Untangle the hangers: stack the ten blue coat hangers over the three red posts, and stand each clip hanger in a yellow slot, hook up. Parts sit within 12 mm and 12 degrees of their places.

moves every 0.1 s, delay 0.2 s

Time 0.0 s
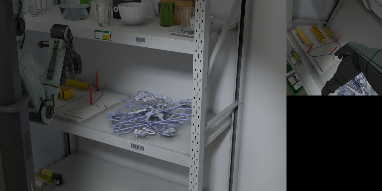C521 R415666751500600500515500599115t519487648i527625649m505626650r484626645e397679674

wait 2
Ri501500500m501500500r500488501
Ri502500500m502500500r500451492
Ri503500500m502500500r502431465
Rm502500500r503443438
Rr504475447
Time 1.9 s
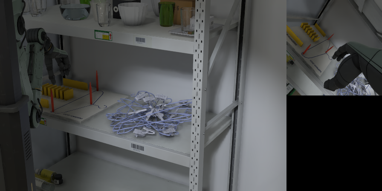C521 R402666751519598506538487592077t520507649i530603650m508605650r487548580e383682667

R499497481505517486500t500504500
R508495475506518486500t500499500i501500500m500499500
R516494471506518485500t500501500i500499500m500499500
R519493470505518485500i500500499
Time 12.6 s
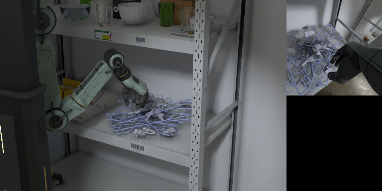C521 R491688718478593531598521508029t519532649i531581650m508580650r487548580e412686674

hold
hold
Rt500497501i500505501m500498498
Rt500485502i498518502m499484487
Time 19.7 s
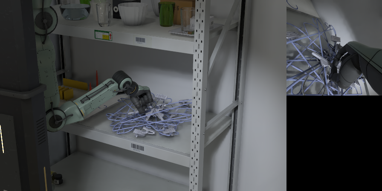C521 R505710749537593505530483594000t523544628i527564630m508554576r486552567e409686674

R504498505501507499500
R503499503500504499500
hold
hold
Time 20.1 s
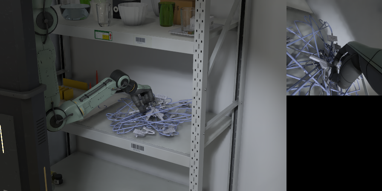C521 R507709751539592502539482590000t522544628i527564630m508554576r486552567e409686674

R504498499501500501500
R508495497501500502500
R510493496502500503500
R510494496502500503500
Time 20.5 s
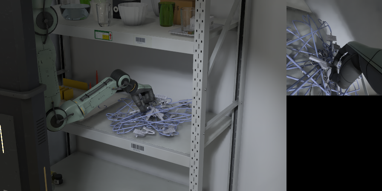C521 R508708750538592503540481590000t522544628i527564630m508554576r486552567e411686675

R506496497
hold
R500499500
hold
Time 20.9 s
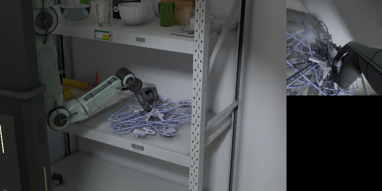C521 R511706749536593504540481590000t522544628i527564630m508554576r486552567e413686676

hold
R504497499501500501500
R507495498501500503500t504513494
R510493497501499503500
R510493497502499503500
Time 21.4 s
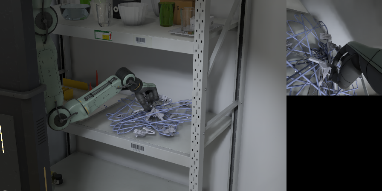C521 R512706749535594505540480589000t522544628i527564630m508554576r486552567e415685677

R506495497
R502498499
hold
hold
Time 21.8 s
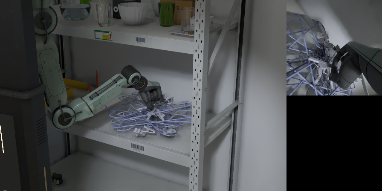C521 R515704748531595507540480589000t522544628i527564630m508554576r486552567e418685678

hold
hold
hold
hold
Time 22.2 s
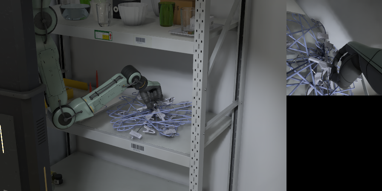C521 R515704748531595507540480589000t522544628i527564630m508554576r486552567e418685678

R503498499
R507496497501500502500
R512494494502502505500
R514494492502504507500
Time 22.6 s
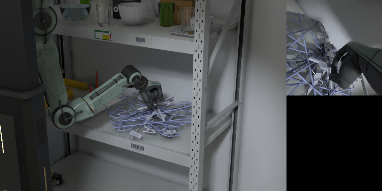C521 R517703748531595508540480589000t522544628i527564630m508554576r486552567e420685679

R514496489502507510500
R512500488501511513500
R511500490502512512500
R511498493503510509500t505513493
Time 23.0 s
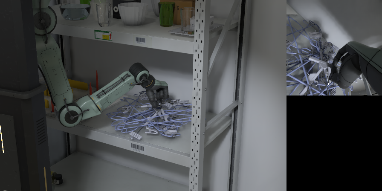C521 R522702743517598508553484584000t522544628i527564631m508554576r486552567e427683681

R508497496504507504500
R506495500504504499500
R502496501502502498500
hold
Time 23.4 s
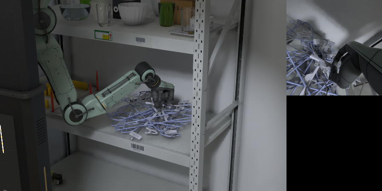C521 R526700741511599512563484576000t524544628i527564631m508554576r486552567e430683681

hold
hold
R496499503501498499500
R489498509501494498500
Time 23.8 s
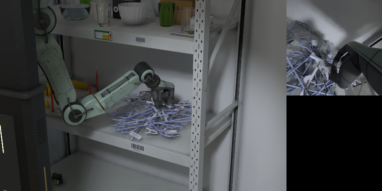C521 R526700742512599512563483576000t524544628i527564631m508554576r486552567e430683681

R475497519501486495500
R463495527502478493500
R456493532502474492500
R454493534502473492500
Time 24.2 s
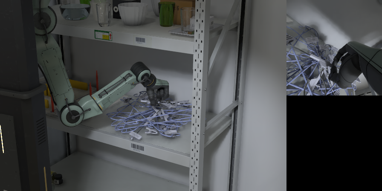C521 R516698750516597517545478587000t524544628i527564631m508554576r486552567e425684680

R454493534502473493500
R455494534502473493500
R455497534502473494500
R455501534500473496500
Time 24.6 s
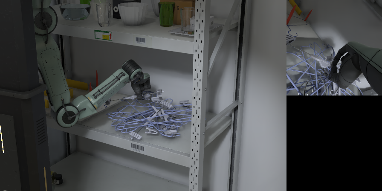C521 R496695765520594526504473596000t524544628i527564631m508554576r486552567e421684681

R458509534497474499500
R460518534494475503500
R462522533492476504500
R463522532491476504500
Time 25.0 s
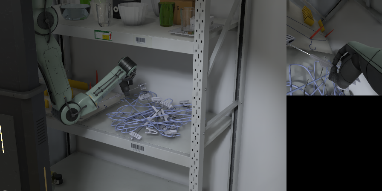C521 R476700780511595528465477591000t524544628i527564631m508554576r486552567e424683687

R462523533491476505500
R461523534491476505500
R463522532491477504500
R466520530492479504500
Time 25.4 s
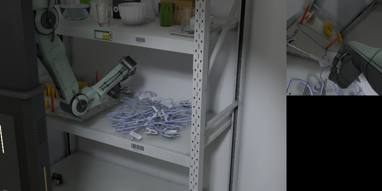C521 R459710795498599516435486575000t524544628i527564631m508554576r486552567e430678702

R471520526493482503500
R477521520494486502500
R485520512497492502500
R494518504499497501500
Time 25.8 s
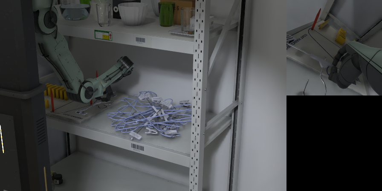C521 R445720805491600502417491556000t524544628i527564631m508554576r486552567e434670718

R500514500
R501508500
hold
R500501500
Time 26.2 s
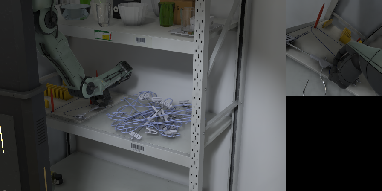C521 R444726807490599501416491554000t524544628i527564631m508554576r486552567e434669720

hold
hold
Rt504512494
Rt502506498i500494497
Rt499500500i500499500
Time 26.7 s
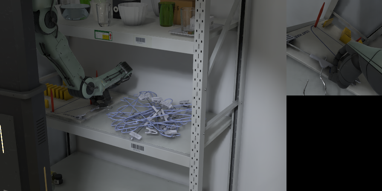C521 R444727807490599501416491554000t524544628i527564631m508554576r486552567e434669720

Rt500499500i500501500
hold
Rt500499499i500501499
Rt500499499i500501499
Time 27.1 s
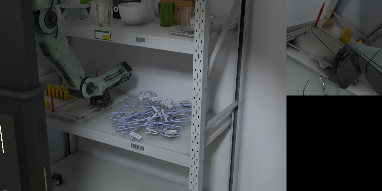C521 R444727807490599501416491554000t524542628i527566631m508554576r486552567e434669720

Rt500494500i500506499m500500501r500499501
Rt499491502i498511500m500499507r500498506
Rt499494500m500498509r500497508
Rt499498500i498505500m500499509r500497508
Rt499501500i498501500m500500506r500499506
Rm500501504r500500504
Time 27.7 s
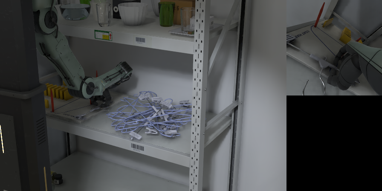C521 R444727807490599501416491554011t523534629i525577631m508552584r487549574e434669720

Rt500501500
Rm500500502
Rr500500501
hold
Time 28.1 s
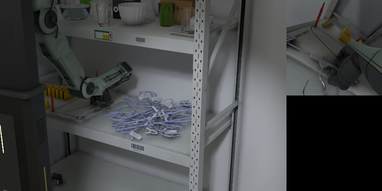C521 R444727807490599501416491554010t522535629i523577631m508552590r487548580e434669720

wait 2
R500497500
R500491499
R501480498
R502469497
R503461497500500499500
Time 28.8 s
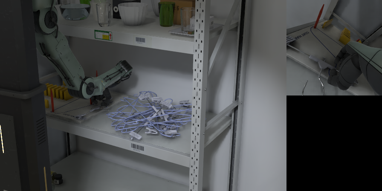C521 R444722806490599501416491554010t522535629i523577631m508552590r487548580e434669720

R503458496500500498500
R503466497500500498500
R502478498
R501489499499500500500
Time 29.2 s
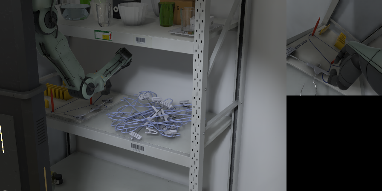C521 R446705805493600502416493554010t522535629i523577631m508552590r487548580e435669720

hold
hold
hold
R500499500500501500500
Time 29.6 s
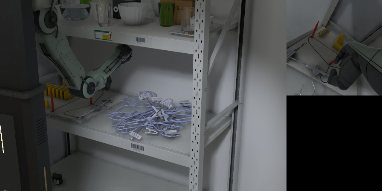C521 R446703804493600502416493554010t522535629i523577631m508552590r487548580e435669720

R501494500500503500500
R502490500501507502500
R508486501503516504500
R513485502504522505500
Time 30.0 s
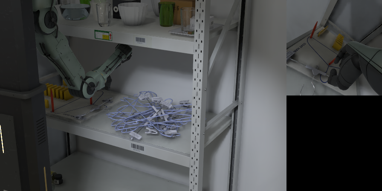C521 R446700804492600503419492559010t522535629i523577631m508552590r487548580e435669719

R513491502503518504500
R509498501502511502500
R505501501501505501500
hold
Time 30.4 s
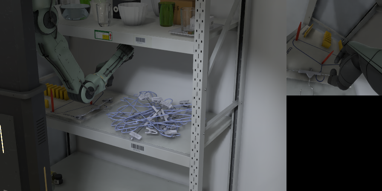C521 R451696805488599510438485577010t522535629i523577631m508552590r487548580e435672713

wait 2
Rt500499501i500502502
Rt500493509i498511512m499502511
Rt500477519i499527519m498517540
Rt501465518i503539514m499551555
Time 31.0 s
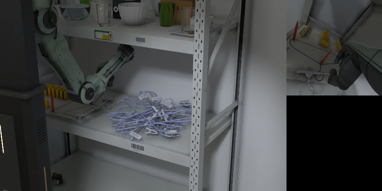C521 R452696806488599510439485578011t522535630i523579633m508552590r487548580e435672713

Rt500465509i508532505m499566543
Rt497476499m502547516
Rt497488498i505506499m502525501
Rm502511499
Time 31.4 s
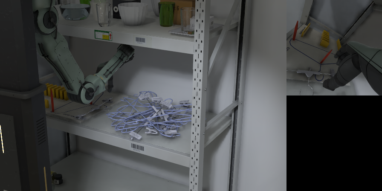C521 R452696806488599510439485578101t522495650i527622650m506610650r487548580e435672713

hold
hold
R498499501500503500500t500507501i500497501m500494500
R496497504500507501500t500510501i500493501m500490500
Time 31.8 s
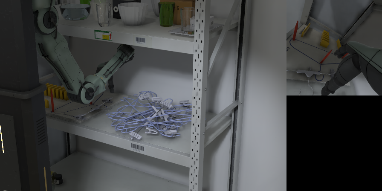C521 R452696806488599510439485578115t520488648i531626649m508626650r487548580e435672713

R492494509499515501500t500512501i500490501m500489501
R487490514498522502500t500511500i500490500m500490501
R485489516498526503500t499511500i500491499m500490500
R485488517499527502500t499510500i500491500m500489500
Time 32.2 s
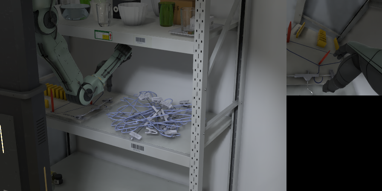C521 R449694809488599511453485587096t520500649i531616650m508615650r487548580e430675711

R485489516499528502500t500510500i500490500m500489500
R486489513500528502500t500510500i500490500m500489500
R490493502501528502500t500509500i500489500m500489500
R495496492502528501500t500509500i500490500m500490500
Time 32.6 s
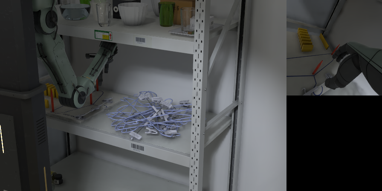C521 R443689816489599513494486599069t519513649i530603650m508600650r487548580e422677710

R499498484503527501500t500508500i500489500m500490500
R501500480503527500500t500509500i500489500m500490500
R501501479503528500500t500510500i500489500m500489500
R500501479503528500500t500510500i500490500m500489500
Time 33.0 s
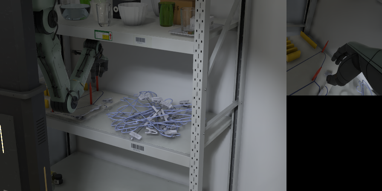C521 R441687812493598520536484592045t519524649i531589650m508587650r487548580e414682700

R501501478503529500500t500511500m500494500
R501501478502529500500t500505500i500494500m500495500
R501501478502529500500t500504500i500495500
R501502480502528501500t501505498i500496499m500496498r500500499
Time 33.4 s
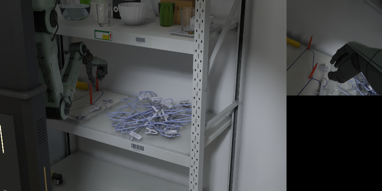C521 R442687803503596527572479566020t519537649i531577650m508575650r487548580e408684692

R502505481503527501500t500502500i500499500m500500499r501500500
R505509481503528501500r500500501
R511518482504528501500r500500501
R516527484506527501500
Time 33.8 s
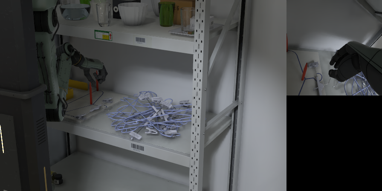C521 R443688794513595529593478529014t520540649i531573650m508573649r487548579e405684690

R519532485507526502500
R520532486508526502500
R519531486508526501500
R516529487507524501500
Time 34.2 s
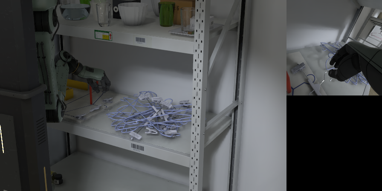C521 R451700787523592532597480486015t520539649i531574650m508573649r487548580e405685688

R511520491505517501500
R507510495502509501500
R503504498501504501500
hold
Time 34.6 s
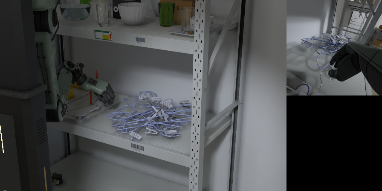C521 R457710782532589532588484456015t520539649i531574650m508573649r487548580e406684690

hold
hold
R502505502
R504512504
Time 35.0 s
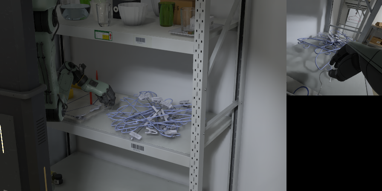C521 R458711782532589532587485454015t520539649i531574650m508573649r487548580e406684690

R507518507
R508522508499499500500
R506517506
R503509503
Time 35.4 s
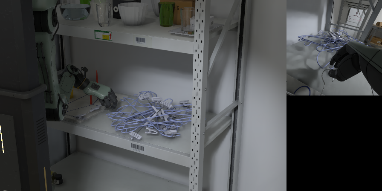C521 R461719785532590531588485454015t520539649i531574650m508573649r487548580e407684692

R501503501
hold
R500500500
hold
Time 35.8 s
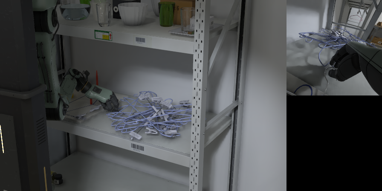C521 R461721785532590531588485455015t520539649i531574650m508573649r487548580e407684693

Rt500503500i500497500m500499501
Rt500507500i500494500m500496501
Ri500493499m500495500
Rt500506499i500493499m500494499
Rt500506500i500494500m500494500
Rm500495500
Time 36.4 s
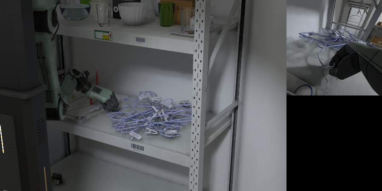C521 R461721785532590531588485455003t520546649i531567650m508569650r487548580e407684693

Rt500501500i500499500m499500500
Rt501506497i499497498m499499498r500500498
Rt501512495i498494497m500497497r500500496
Rt502515494i498493497m500494497
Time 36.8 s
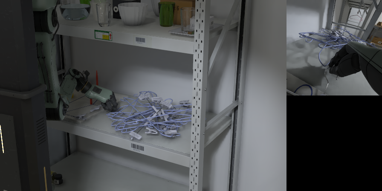C521 R461721785532590531588485455000t519548650i531564651m508565650r487548580e407684693

Rt501512495i498492497m500496498r500500496
Rt501511496i499494498r500500497
R500499500r500500497
R498496501500500498500r500500497
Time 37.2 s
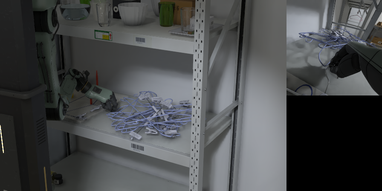C521 R461721785532590531588485455000t520553647i530562649m508563648r487548575e407684693

R495491503499500496500m499496499r500501497
R491484506497500492500r500501497
R488478507495500489500r500501497
R485475508494500488500
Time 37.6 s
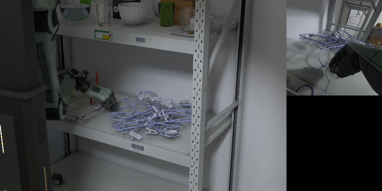C521 R460718786536588530587480455000t519553647i531563650m508563648r487549571e406683695

R485474509495500488500m500496498r500501498
R486475508496501489500r500502499
R487475508496501491500r499502499
R487476508496500492500
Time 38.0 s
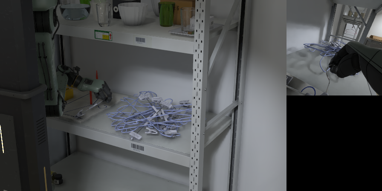C521 R454706790552582523581461457000t519553647i531562649m507563648r487550568e403682701

R487476507497500493500
R487475507498500495500
R487473508498500496500
R488474507498500497500t501506498i499496499m500498500
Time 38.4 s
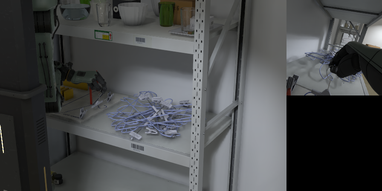C521 R449695793561577519576450459000t519553647i531562649m507563648r486552567e400680707

R489476507499500497500t501502499i499498499m501500500
R491482505t501503499
R494488503500500499500
R498494501m500498499
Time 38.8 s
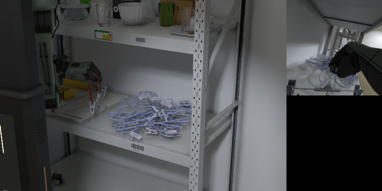C521 R444684796565574517573445460000t519552648i530562650m508563649r486552567e398678712

Rm499499500
hold
Rr500499501
R500500501
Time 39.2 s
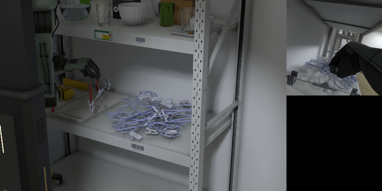C521 R443682796565574517573445460000t519552648i530563649m508563649r486552567e397677712

R500499502500499500500
R500496504500497499500
R501490512499492499500
R501484521499486499500
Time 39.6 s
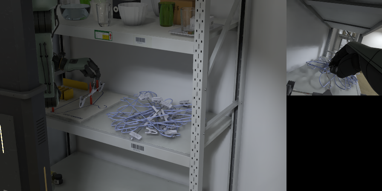C521 R443681797565574518574445461000t519552648i530562649m507563649r486551568e397677712

R502478529499482498500i500497499m500498499
R502474534499479497500t501506498
R502472537500476497500t501508498i499496499m500497499r500501499
R502471538500475497500t501509497i499495499
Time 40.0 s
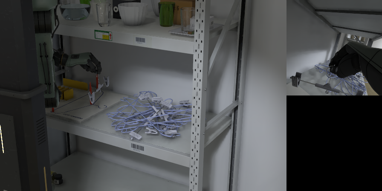C521 R443673808561573530579442479000t519552648i531562649m507563649r486551568e398677712

R502472536500476497500t501510496i498495498m500496498
R501474534500477497500t502511495i498494497m500495497
R496479530500477497500
R488485524501477496500
